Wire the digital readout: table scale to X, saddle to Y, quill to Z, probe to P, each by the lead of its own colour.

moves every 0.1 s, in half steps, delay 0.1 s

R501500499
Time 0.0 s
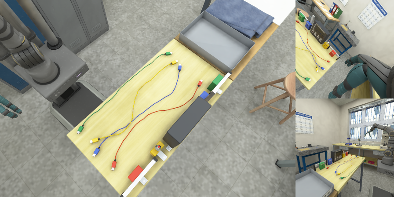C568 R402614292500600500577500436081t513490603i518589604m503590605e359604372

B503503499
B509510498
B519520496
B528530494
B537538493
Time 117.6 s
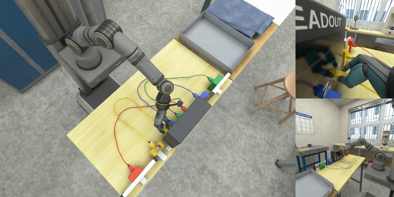C568 R525706292544579457429501429004t511528603i513551606m505538552e464629367

hold
R496500499
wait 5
Rt501518493i504481492
R494500501t500501500i500499500
Rt500499500i500501500
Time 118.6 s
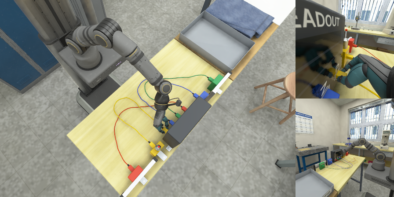C568 R524706292545578457431501428006t513525604i513551605m505538552e464628367

R493498502t500499500i500502500
R487488510t500499499i500502499
R475472521i500503499
R458448538t499494500i499508500m500499504
R445428551t499490500i499510500
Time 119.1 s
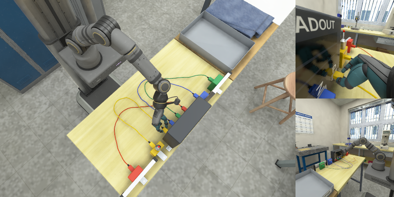C568 R522704294545578457431501428011t513523604i513554605m505538552e462626368

R436416558t500493501m500499507
R435414560i500504500m500499506
R444426552502500501500m500500505
R456440541m500500503
R471464525
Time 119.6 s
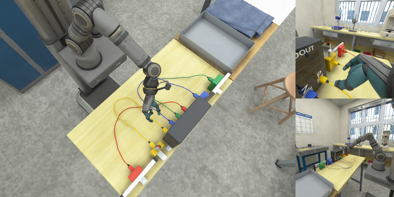C568 R510689305546578457431501428022t513515605i512563605m505536561e449613377

R485480511m500500501
hold
hold
hold
hold
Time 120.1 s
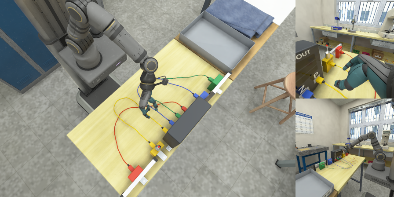C568 R508685307545579458431501428022t513515605i512563605m505536562e444610380

hold
hold
hold
hold
hold
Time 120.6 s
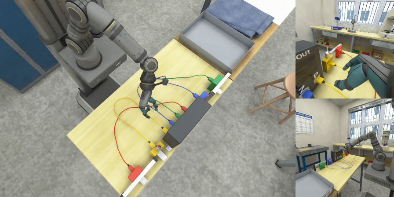C568 R508685307545579458431501428022t513515605i512563605m505536562e444610380

done
